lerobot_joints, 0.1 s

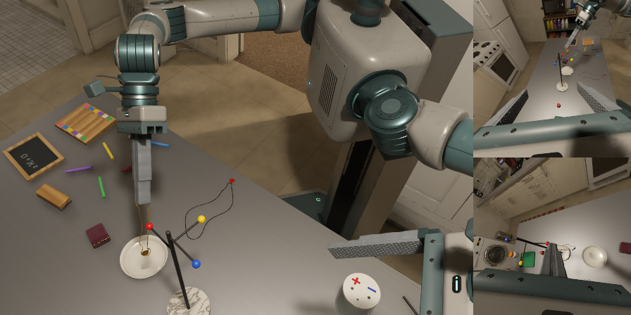R joints 93 -2 -69 83 -95 67 62, 598 291 333, 15 67 -72, 44 -70 -56, 0. L joints 62 123 -40 105 -36 70 -43, 368 579 448, 65 -41 -64, -56 -83 -5, 128. Torso joints 702. Camera 517 730 919, -14 -64 -76, -98 22 0
{"right_j1.pos": 93.0, "right_j2.pos": -1.6, "right_j3.pos": -69.1, "right_j4.pos": 82.7, "right_j5.pos": -95.0, "right_j6.pos": 67.5, "right_j7.pos": 61.9, "right_grip.pos": 0, "left_j1.pos": 61.9, "left_j2.pos": 123.1, "left_j3.pos": -40.2, "left_j4.pos": 105.0, "left_j5.pos": -36.4, "left_j6.pos": 70.1, "left_j7.pos": -43.2, "left_grip.pos": 100, "t1.pos": 702.2}

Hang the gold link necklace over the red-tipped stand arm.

{"right_j1.pos": 93.4, "right_j2.pos": -2.9, "right_j3.pos": -68.9, "right_j4.pos": 79.2, "right_j5.pos": -94.7, "right_j6.pos": 67.2, "right_j7.pos": 59.8, "right_grip.pos": 0, "left_j1.pos": 61.9, "left_j2.pos": 123.1, "left_j3.pos": -40.2, "left_j4.pos": 105.0, "left_j5.pos": -36.4, "left_j6.pos": 70.1, "left_j7.pos": -43.2, "left_grip.pos": 100, "t1.pos": 702.2}
